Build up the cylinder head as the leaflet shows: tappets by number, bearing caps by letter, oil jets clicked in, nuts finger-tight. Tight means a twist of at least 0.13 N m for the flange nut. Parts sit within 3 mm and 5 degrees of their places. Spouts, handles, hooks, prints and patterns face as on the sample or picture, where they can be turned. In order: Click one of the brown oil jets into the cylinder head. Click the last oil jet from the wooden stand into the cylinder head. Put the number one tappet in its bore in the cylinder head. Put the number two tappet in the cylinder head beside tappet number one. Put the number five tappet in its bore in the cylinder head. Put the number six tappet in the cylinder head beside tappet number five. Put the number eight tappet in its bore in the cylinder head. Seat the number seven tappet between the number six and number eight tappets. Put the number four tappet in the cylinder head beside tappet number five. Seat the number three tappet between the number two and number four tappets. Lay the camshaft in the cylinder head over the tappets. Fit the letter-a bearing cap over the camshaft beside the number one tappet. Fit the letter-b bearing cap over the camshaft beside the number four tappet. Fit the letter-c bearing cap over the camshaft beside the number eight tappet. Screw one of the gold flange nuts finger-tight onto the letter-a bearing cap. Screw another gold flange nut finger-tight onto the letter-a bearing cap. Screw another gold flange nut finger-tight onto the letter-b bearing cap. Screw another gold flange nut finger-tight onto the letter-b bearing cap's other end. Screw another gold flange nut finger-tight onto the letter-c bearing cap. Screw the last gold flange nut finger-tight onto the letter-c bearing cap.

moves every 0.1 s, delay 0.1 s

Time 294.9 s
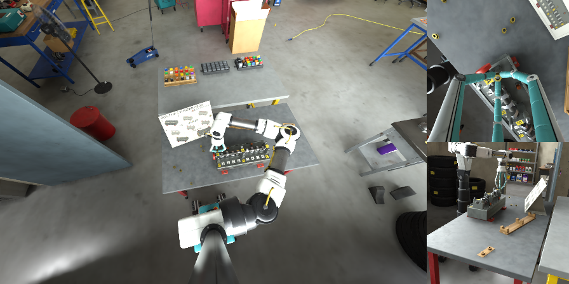C563 R508738357500600500584500554012t500488699i510505699m489507699e595658340

R499499499500575500500
R499499498500576500500m516489493
R499499498500576500500e504501498
R498499498500576500500
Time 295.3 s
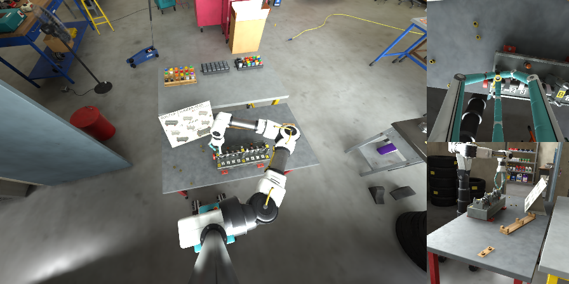C563 R508738357500600500596500472012t500488699i510506699m489507699e595658340

R498499499500576500500
R498499499500576500500
R498499499500576500500
R498499499500576500500e501502499
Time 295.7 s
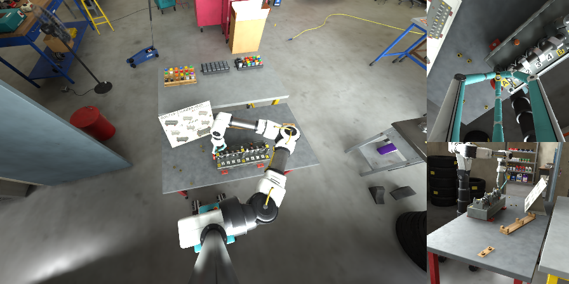C563 R508738357500600500541500409012t500488699i511506699m489507699e594659340

R498499499500575500500
R498499499500575500500
R498499499500576500500
R498499499500576500500i481492493m514488493
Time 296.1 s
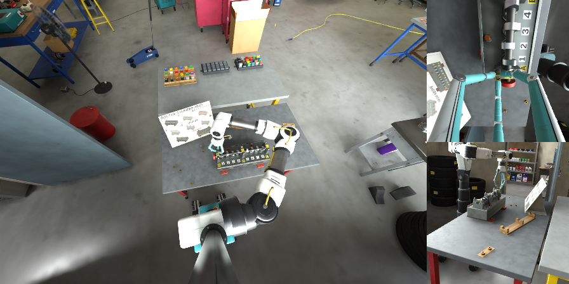C563 R508738357500600500457500410012t500488699i511505699m489507699e594660340

R498499499500576500500e504501498
R498499499500572500500
R498499500500552500500
R498499500500529500500
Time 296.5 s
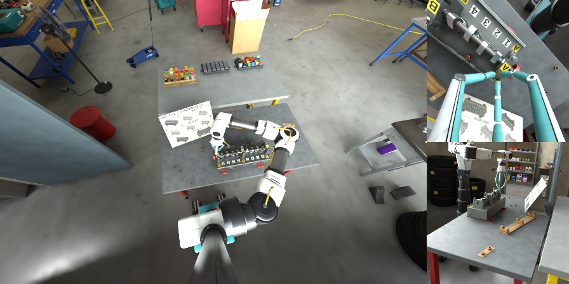C563 R508738357500600500404500473012t500488699i511505699m489506698e594661340

hold
hold
hold
hold
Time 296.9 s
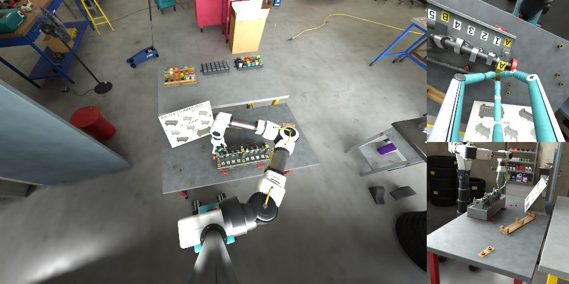C563 R508738357500600500400500498012t500487699i510505699m489506698e594661340

R499498500501498500500t500506498i490496497m508495497
R499498500501497500500t500501500i500500501m501500500
R499499500501494500500t500499500i501500500m499500500
R499499499500488500500t500499500i501501500m498501500
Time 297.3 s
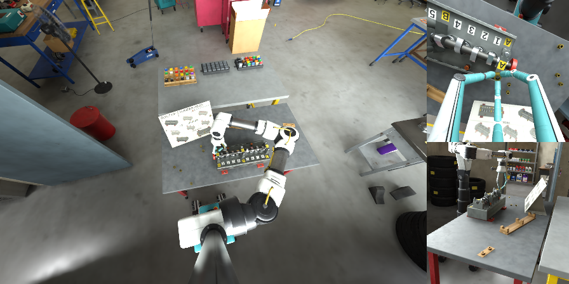C563 R508738357500600500400500497014t500486699i512506700m488506699e594661340

R499499499500469500500t500498500i501501499m498501500
R499499499500449500500t500498500i501501499m497502500
R499498499500434500500t500497500i502501500m499501500
R499498499500428500500t500499500i501501500e502496499
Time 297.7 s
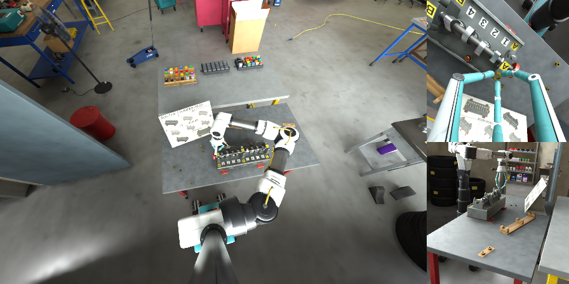C563 R508738357500600500408500460020t500483699i514507699m486508699e595661339

R499498499500426500500
R499499499501425500500
R499499498501425500500i502501500m499500500
R500499498501425500500t500499500m499501501
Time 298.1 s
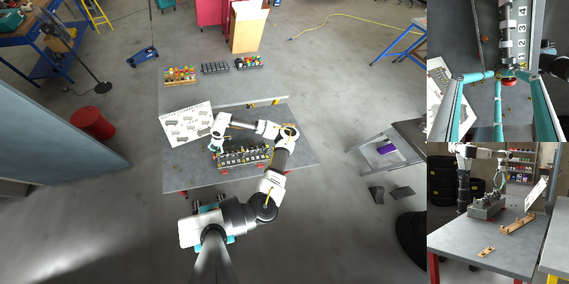C563 R508738357500600500469500405021t500483699i514508700m486508699e595660340

R500498499501425500500i501501500e501496499
R499498499500425500500
R499498499500425500500m499501500
R499498498500425500500
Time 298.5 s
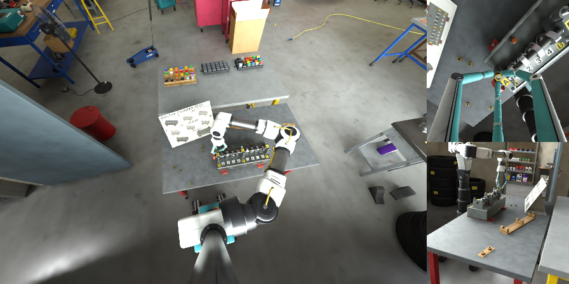C563 R508738357500600500551500414024t500482699i516509700m485509700e595659340

R499499498501425500500e502496499
R499498498501425500500
R499498499501425500500
R499498499500425500500
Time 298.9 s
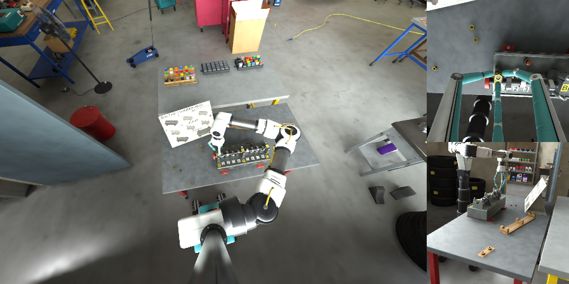C563 R508737357500600500598500482024t500482699i516509700m484509700e595657340

R500499499500426500500
R500499499500426500500
R499498499500425500500e501498499
R499498499501425500500
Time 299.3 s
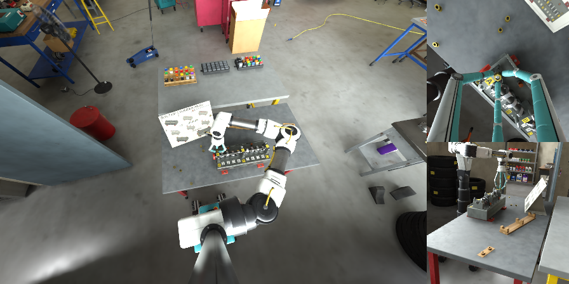C563 R508737357500600500579500562024t500482699i516509700m484509700e595657340

R499498499501425500500
R499499498501425500500
R499499498500425500500e502498499
R499498499500429499500
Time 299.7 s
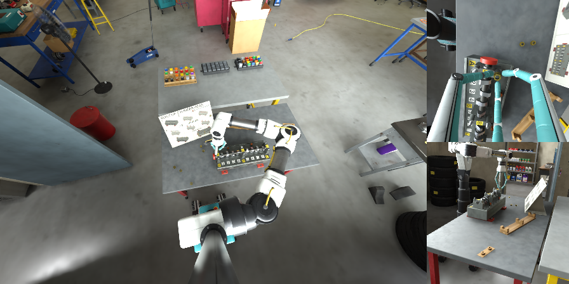C563 R508738357499600500505500600024t500482699i516509700m484509700e595657340

R499498499500449499500
R499499499500472500500
hold
R500499499500497500500
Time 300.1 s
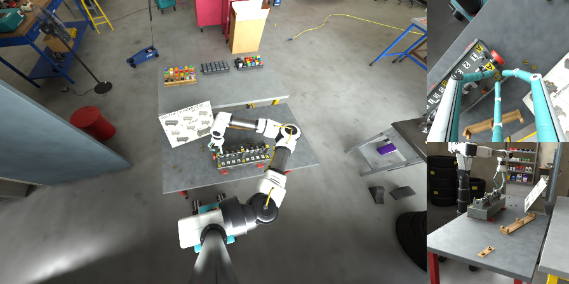C563 R508737357500600500452500588024t500482699i516509700m484509700e595656340

hold
R499499498
R499499498500497500500t500505500i495497500m504497500
R499499498500491500500
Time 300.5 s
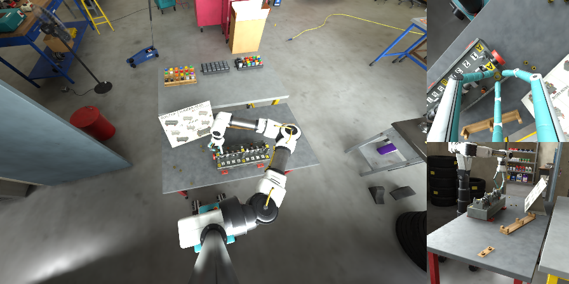C563 R508737357500600500451500587024t500482699i516509700m484509700e595656340

R499499499500489500500t500505500m504498500
Rt500501500i495497500m505498500
R499499499t500499500i495497500m505498500
R499499499501501500500t500503499i497498499m503499499
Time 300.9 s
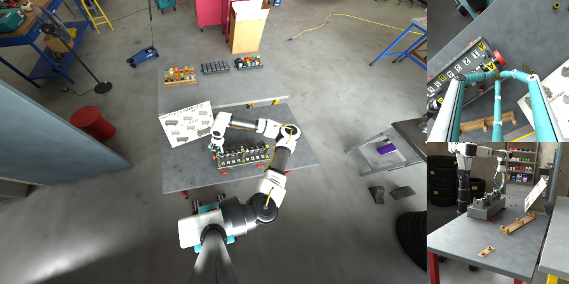C563 R508737357500600500443500582015t500485700i511506700m488507700e595656340

R499499498500507500500t500510497i491495496m510495496
R499499498500514500500t500516494i484491492m516491492
R499499498500528500500t500517494i481489491m519489491
R499499499500547500500t500515494e501499499
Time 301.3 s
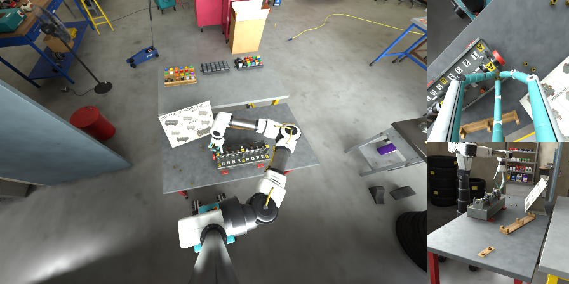C563 R508737357500600500451500587012t500487699i510506700m489507699e595657340

R499499499500562500500t500515495m518488492
R499499499500571500500
R499499499500574500500
R499499498500575500500e501500499
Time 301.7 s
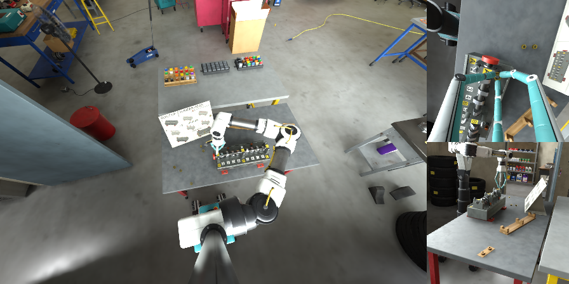C563 R508738357500600500516500599012t500488699i510505699m489507699e595657340

R499499498500575500500
R499499498500575500500
R499499498500575500500
R499499498500575500500
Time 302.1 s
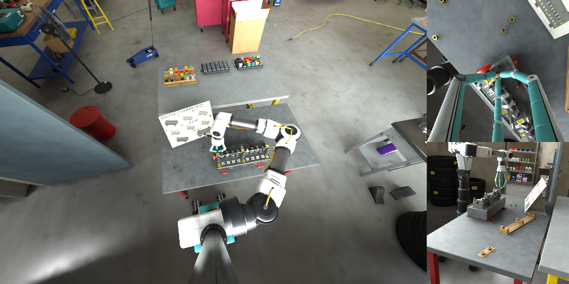C563 R508738357500600500585500552012t500488699i510506699m489507699e595657340

R498499499500575500500t500514495m517486492
R498499499500575500500e502501499
R498499499500575500500
R498499498500575500500
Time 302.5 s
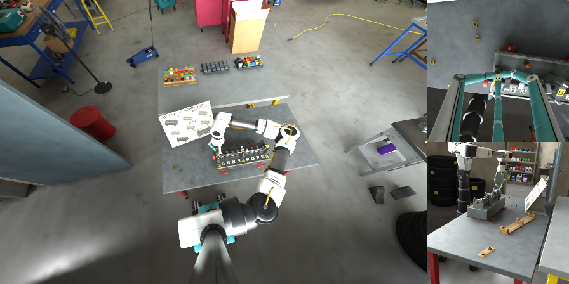C563 R508737357500600500596500470012t500488699i510506699m489507699e594658340

R498499498500575500500
R498499499500575500500
R498499499500576500500i480490491m516486492e501502499
R498499499500576500500
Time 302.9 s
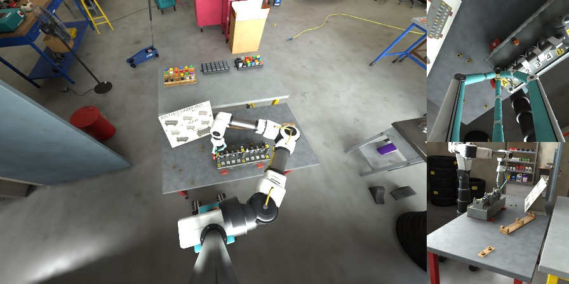C563 R508737357500600500540500409012t500488699i511506699m490507699e594659340

R498499499500575500500
R498499499500575500500
R498499499500575500500
R498499499501575500500e503502498
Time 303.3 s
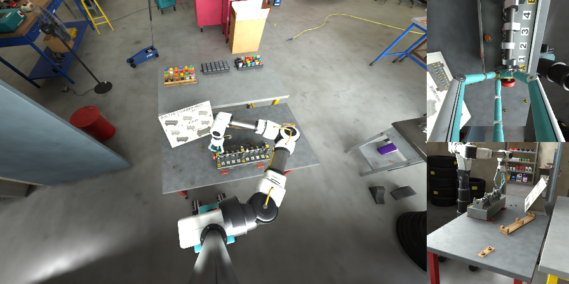C563 R508737357500600500457500410012t500488699i510506699m489506699e594659340

R498499499501575500500
R498499499500575500500
R498499499500563500500
R499499500500540500500
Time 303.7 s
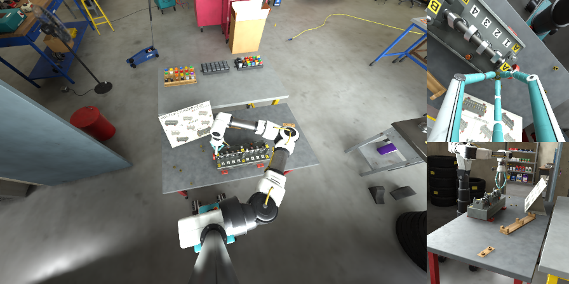C563 R508738357500600500404500472012t500487699i510505699m489506699e594661340

hold
hold
hold
hold
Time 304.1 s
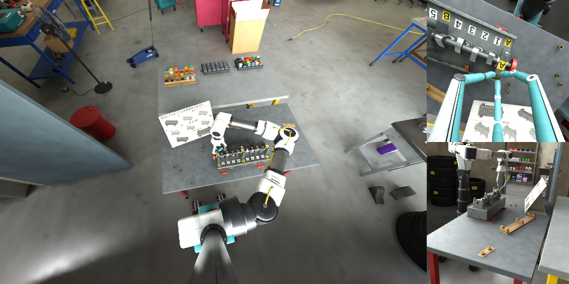C563 R508738357500600500400500497012t500487699i510506699m489506699e594662340

R499499499500499500500t500511497i485493494m513490494
R499499499500498500500t500504499i495497498m504497498
R499499499500495500500t500499500i501500500m499500500
R499499499500488500500t500499500i501501500m499501500e502496499
R499499499500469500500t500498500i501501500m499501500
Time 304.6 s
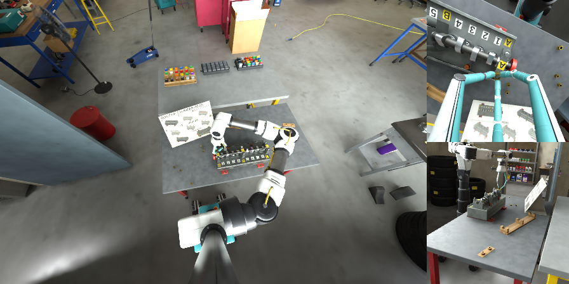C563 R508738357500600500400500495014t500486699i511506699m488506699e594662340

R499499499500448500500t500498500i502501500m498501500
R499499499500433500500t500497500i503501500m497501500
R499499499500426500500t500498499m498501500
R499499499501424500500i501500500e502495499
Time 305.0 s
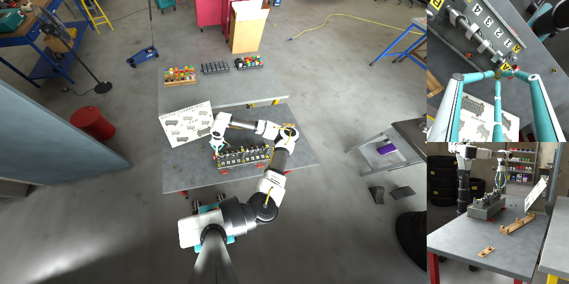C563 R508738357500600500414500449020t500483699i514508700m486507699e595661340

R499499498501424500500t500501500i501501500m499501500
R500499498501424500500t500500501i501501500
R500499499500424500500m499501500
R500499499500423500500
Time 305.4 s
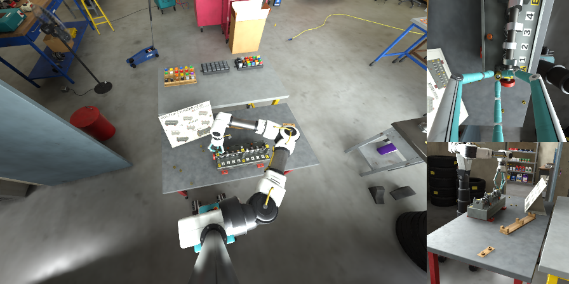C563 R508738357500600500482500402022t500482699i515509700m484508699e595659340

R499499499500423500500
R499498499500423500500e502497499
R499498499501424500500
R499498499501424500500
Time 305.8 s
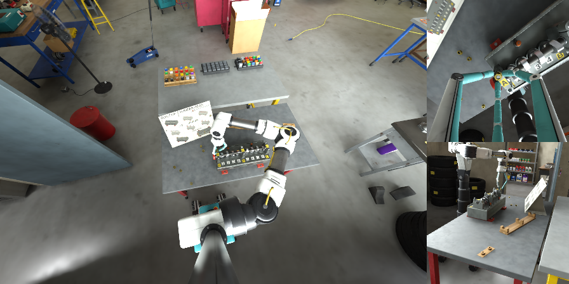C563 R508738357500600500564500423024t500482700i516509700m484509699e595659340

R499499498500424500500
R499499498500424499500e503498499
R499499498500424500500
R499499499500423500500
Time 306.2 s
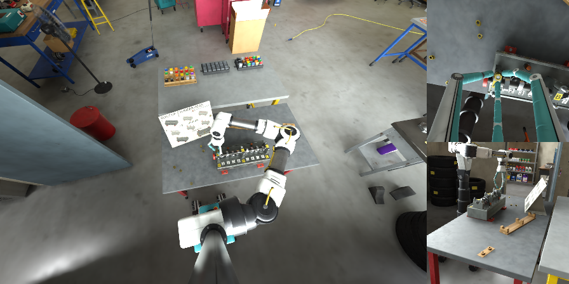C563 R508738357500600500600500499024t500482700i516509700m484509699e595658340

R499499499500423500500e503495499
R500499499500423500500
R499498499500424500500
R499498498500424500500
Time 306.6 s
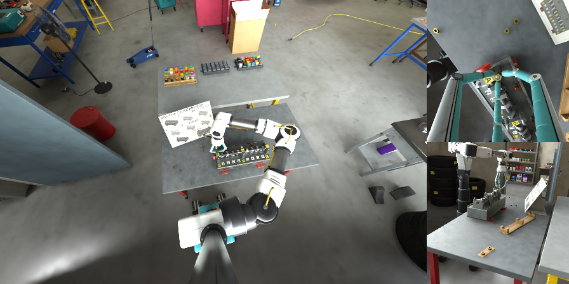C563 R508738357500600500565500576024t500482700i516509700m484509699e594657340

R499499498500424500500
R499499499500423500500
R499499499500427500500e502497499
R499499499500448500500
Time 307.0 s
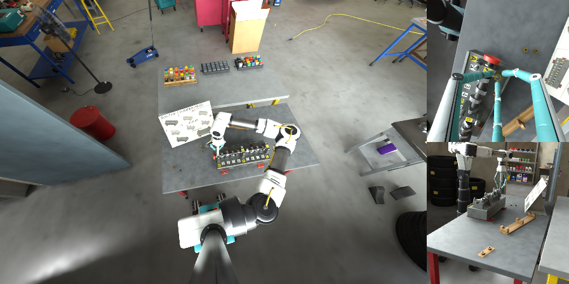C563 R508737357500600500484500599024t500482700i516509700m484509699e594657340

R499499499501471500500
hold
hold
hold
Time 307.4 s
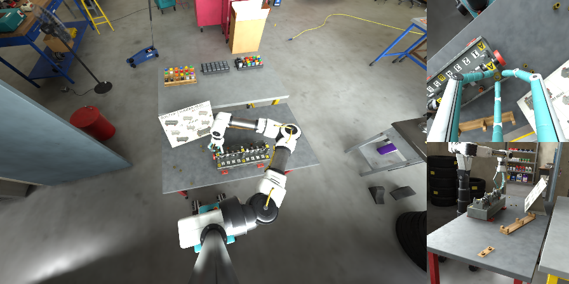C563 R508737357500600500442500581024t500482700i516509700m484509699e594656340

hold
R499499498500502500500t500505500i495498500m504498500
R499499498500504500500
R500499498500505500500t500505500i495497500m504498500
R500498499500504500500t500500499i496497500m504498500
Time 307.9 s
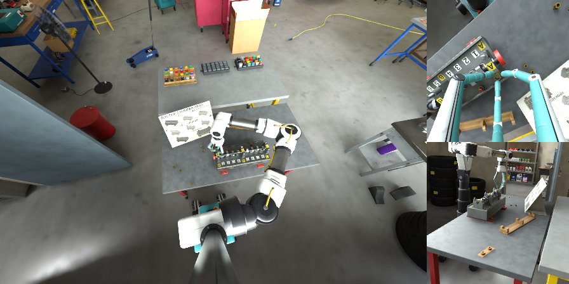C563 R508738357500600500443500582017t500485700i512507700m487507699e595656340

R499498499500503500500i495497500m501500500
R499499499500505500500t500506498i493496497m506496497
R499499499500511500500t500513496i486492493m513492494
R500499499500519500500m514492494
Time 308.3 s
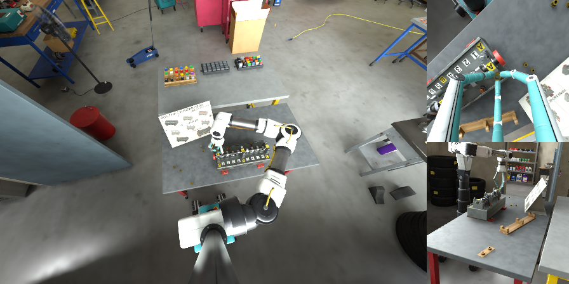C563 R508737357500600500447500585014t500486699i510506700m488507700e595656340

R500499499500537500500t500511497
R499499499500555500500i486493494
R499499499500567500500i485493494m512491495
R499499499500572500500e501501499
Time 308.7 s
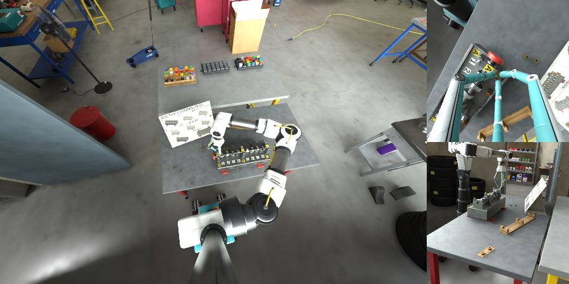C563 R508738357500600500479500598012t500487699i510505699m489508699e595656340

R499499499500574500500t500512496i484493494m513490495
R499499498500575500500
R499499498500575500500i484492493m514490494
R500499498500575500500t500513496i483491493m516489493e501500499
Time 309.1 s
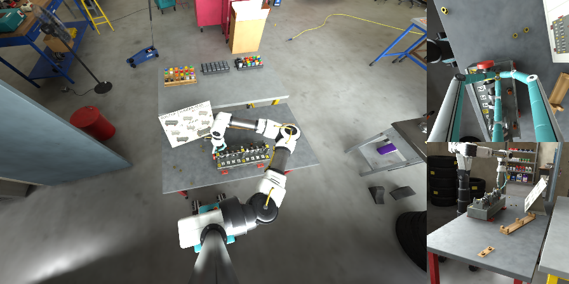C563 R508738357500600500558500581012t500488699i510506699m489507699e595657340

R500499498500575500500
R499499498500575500500m516489493
R499499498500575500500t500513495i482490492
R499499498500574500500i481490492m517488493
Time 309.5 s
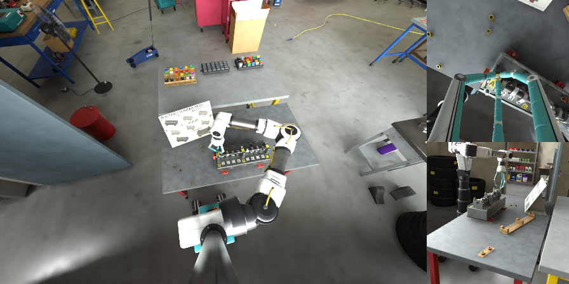C563 R508737357500600500600500510012t500488699i510506699m489508699e595657340

R499499498500574500500t500514495i480490491m517487492
R499499498500575500500i480490492e503501498
R499499498500575500500i481491492
R499499498500575500500
